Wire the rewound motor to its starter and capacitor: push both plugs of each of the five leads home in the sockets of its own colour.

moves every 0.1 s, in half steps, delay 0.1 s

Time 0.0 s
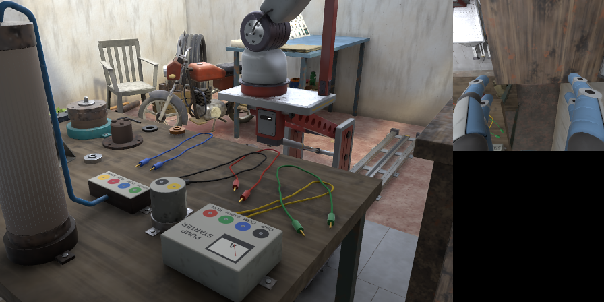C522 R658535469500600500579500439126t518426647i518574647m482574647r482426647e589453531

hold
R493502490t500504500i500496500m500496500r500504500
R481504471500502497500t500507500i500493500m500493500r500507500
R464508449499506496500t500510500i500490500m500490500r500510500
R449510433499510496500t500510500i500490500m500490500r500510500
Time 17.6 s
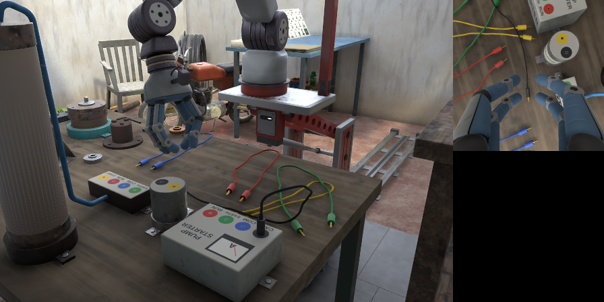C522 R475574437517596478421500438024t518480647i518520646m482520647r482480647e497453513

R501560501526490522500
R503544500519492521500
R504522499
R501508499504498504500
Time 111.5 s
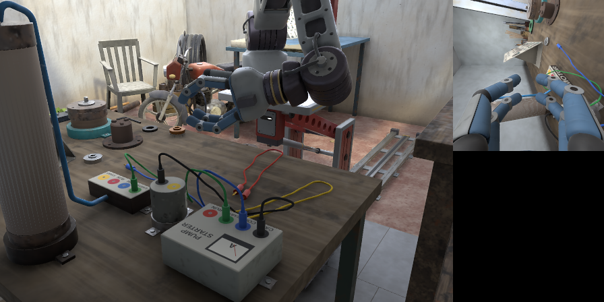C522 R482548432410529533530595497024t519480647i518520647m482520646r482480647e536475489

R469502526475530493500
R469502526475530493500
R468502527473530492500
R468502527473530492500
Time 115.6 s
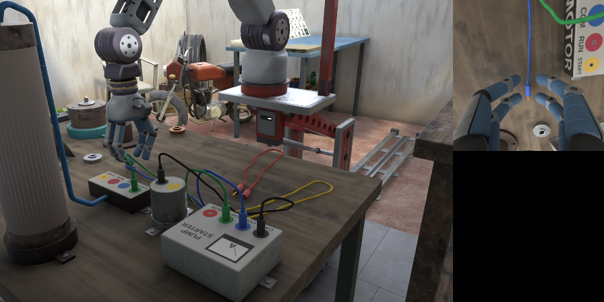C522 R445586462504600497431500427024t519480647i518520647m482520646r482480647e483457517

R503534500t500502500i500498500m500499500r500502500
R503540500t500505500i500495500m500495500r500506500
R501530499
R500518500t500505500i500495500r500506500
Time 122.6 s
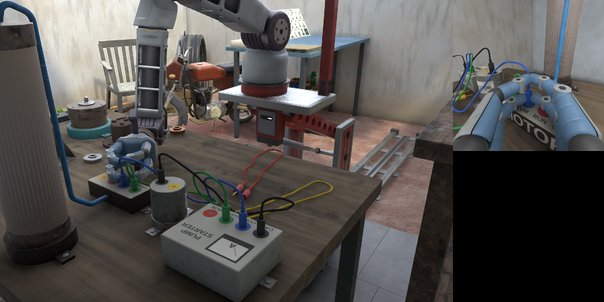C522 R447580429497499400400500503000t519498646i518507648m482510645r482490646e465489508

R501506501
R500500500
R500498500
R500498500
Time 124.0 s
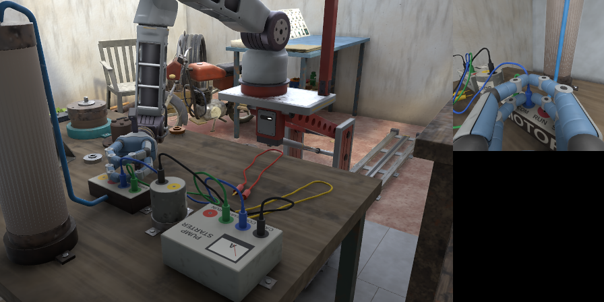C522 R447580429497501400400501503002t519490645i518508645m482513646r482487646e465488508

Rt500493501i500509501m500507501r500492501
Rt500499500m500502500r500497500
Rm500499500r500501500
hold
R500498500t500501500r500501500
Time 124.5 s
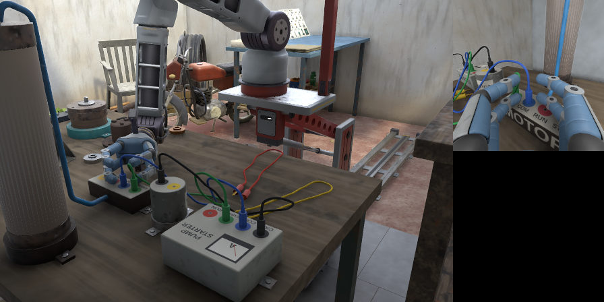C522 R447581429497502400400501503025t519479647i518521647m482521647r482480646e465488508

Ri500499500
R500498503
R500496511501500499500
R501490521503502497500
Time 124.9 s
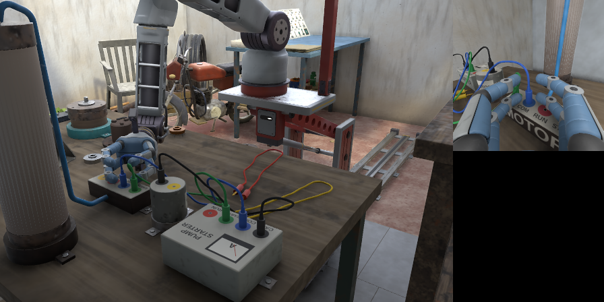C522 R448580430497502400400501503024t519480647i518520647m482520647r482480646e465487509

R500478530503504497500
R502470534
R500458533504496507500
R500454527506486516500
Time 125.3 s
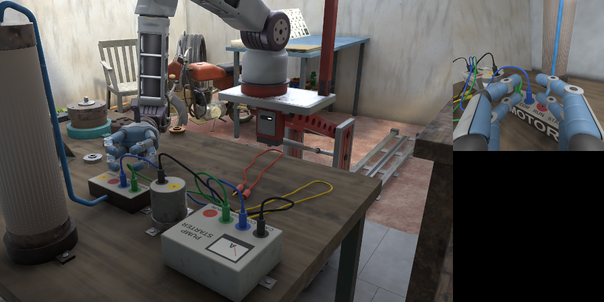C522 R448575436496505400400500504024t519480647i518520647m482520647r482480646e465479513

R499448520506478524500
R501450516506476527500
R501448513506476530500
R502448511505474531500
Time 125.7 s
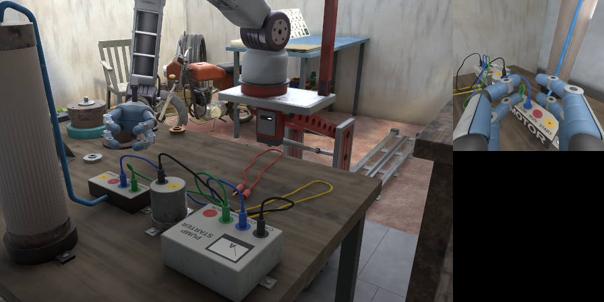C522 R449564440511510401402482488024t519480647i518520647m482520647r482480646e466469522

R507448510505474531500
R514448509503474530500
R524452508505472528500
R531458507505472528500
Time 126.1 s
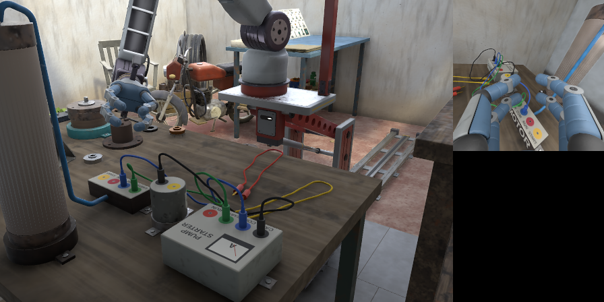C522 R452554442526517405413463469024t519480647i518520647m482520647r482480646e469459529

R539464504506472527500
R545470502505470526500
R547476500506468524500
R548480499506468524500
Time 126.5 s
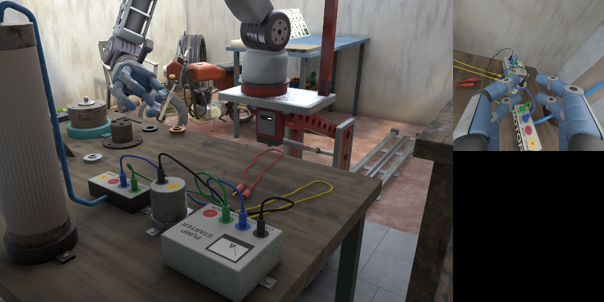C522 R461548442541527413429449451024t519480647i518520647m482520647r482480646e475452531

R551486499508468523500
R554488499508468523500
R554492499508468523500
R555494498508468523500
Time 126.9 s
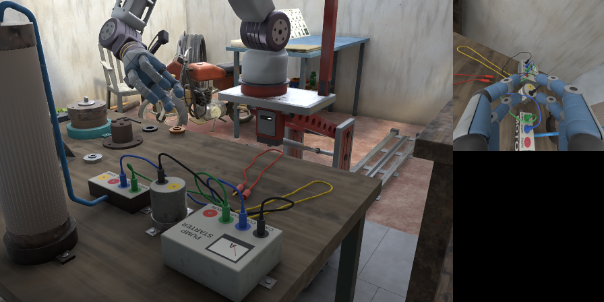C522 R472545443554540426452442434024t519480647i518520647m482520647r482480646e481448531

R552500498508468523500
R552500498506468521500
R554504496506468521500
R553506495508468523500
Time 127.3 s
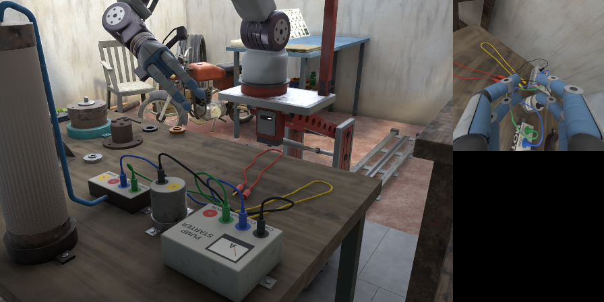C522 R483546442562552442478440423024t519480647i518520647m482520647r482480646e488446529

R551512496508468523500
R550518498509468522500
R548524496509468522500
R545528496509468522500
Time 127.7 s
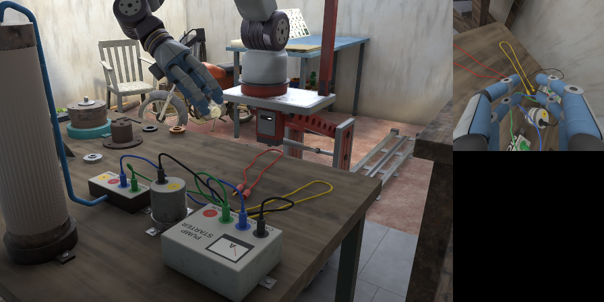C522 R494550442564565460506444417024t519480647i518520647m482520647r482480646e494445525

R541534497509468522500
R537538499508468523500
R531542498508468523500
R528544498508468523500
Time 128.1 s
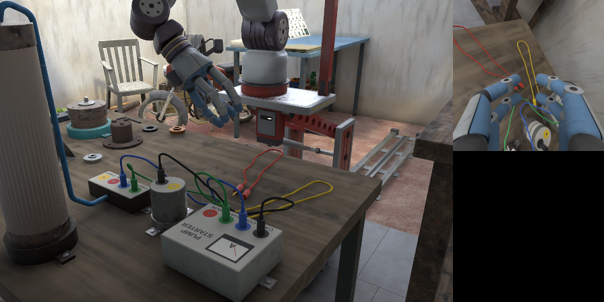C522 R501557442561576476530451418024t519480647i518520647m482520647r482480646e497447520

R524548497508468523500
R520550498508468523500
R516552499508468523500
R513552499508468523500
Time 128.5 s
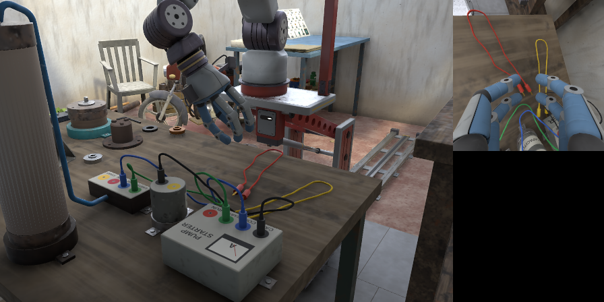C522 R505568442550587496558464427024t519480647i518520647m482520647r482480646e503453511

R513552499505468523500
R510554499505468523500
R506554500505468523500
R504552499506468521500
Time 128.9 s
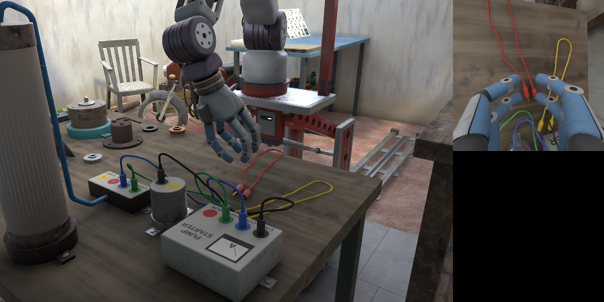C522 R507580442534593510578477442024t519480647i518520647m482520647r482480646e507459504

R503544500505472520500
R501536499504476516500
R500520500501486510500
hold
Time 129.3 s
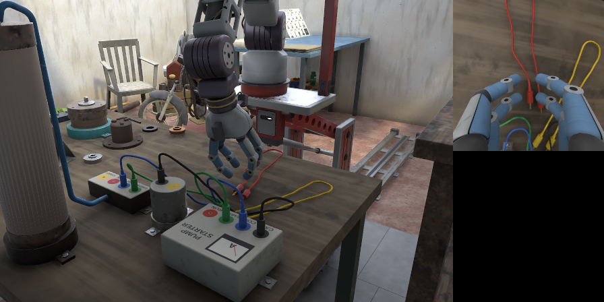C522 R507587442522596517589488455024t519480647i518520647m482520647r482480646e511463499

hold
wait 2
R500508500
R500518500
R500526500
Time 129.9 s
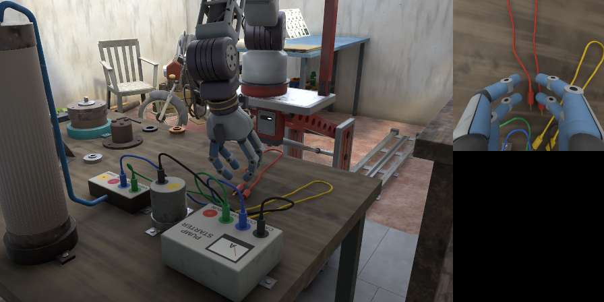C522 R507588443521596517589488455024t519480647i518520647m482520647r482480646e511464498

R500524500
R494514503505500512500
R487504507509500522500
R487500507508500517500
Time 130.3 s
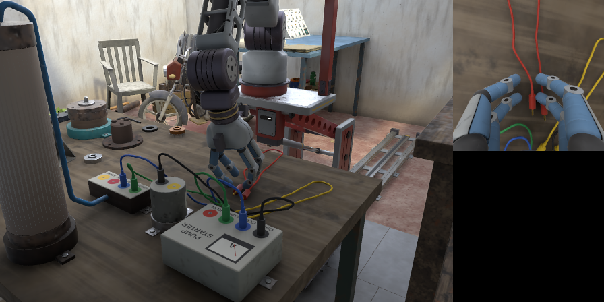C522 R506592443517597520589494455024t519480647i518520647m482520647r482480646e512466497

R488502505
R491502505
R493498504
R496486501
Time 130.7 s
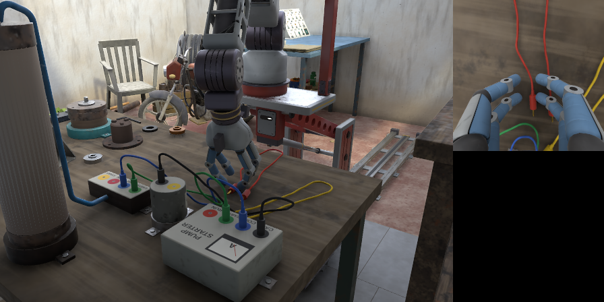C522 R503592444512597522589499455024t519480647i518520647m482520647r482480646e512466497

R501474499499502501500
R504476499490506507500
R503486500483510511500
R503492500477512513500
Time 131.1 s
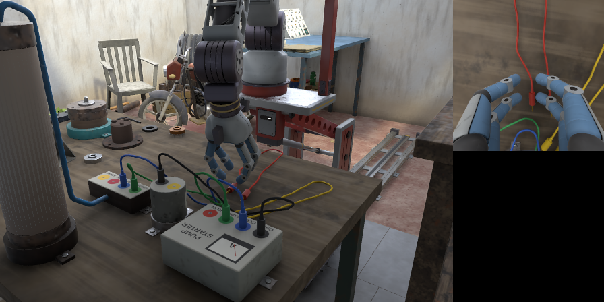C522 R504588444509598517588500453024t519480647i518520647m482520647r482480646e514460500

R501494499476510512500
R501496499486506508500
R500498500
hold
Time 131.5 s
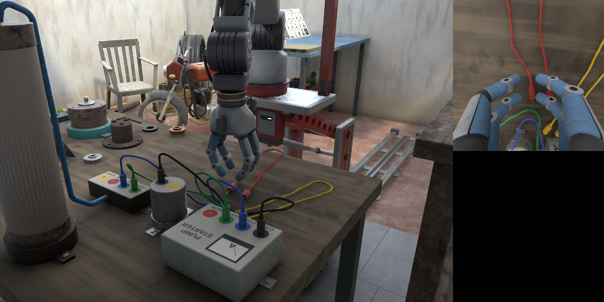C522 R504587444503600505585500447024t519480647i518520647m482520647r482480646e516456504

hold
hold
R502508496497496500500t500502500i500498500m500498500r500501500
R503514492497492500500t500502499i500496499m500496499r500503499
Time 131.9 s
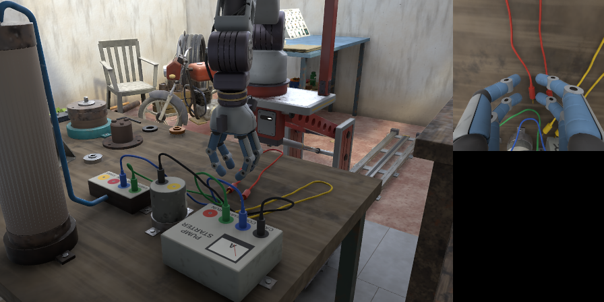C522 R504588443503600504586500448023t519480647i518520647m482520647r482480646e516456504

R503518492500490500500t500510497i500486495m500486495r500514495
R503518494500490500500t500502500i500499500m500498500r500502500
R501524499t500505499i500493498m500493498r500507498
R501526499t500497502i500504503m500505503r500495503
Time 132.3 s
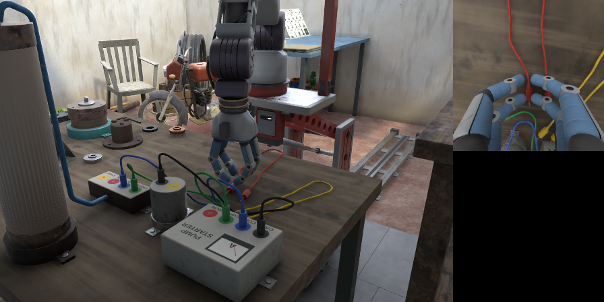C522 R504591442503600504589500454010t519486645i518512645m482512645r482487644e516458502

R500520500t500501501i500499502m500500502r500500502
R500510500t500502501i500499502m500504502r500501502
Rt500504500i500496500r500503501
Rt500505500i500495500r500504500
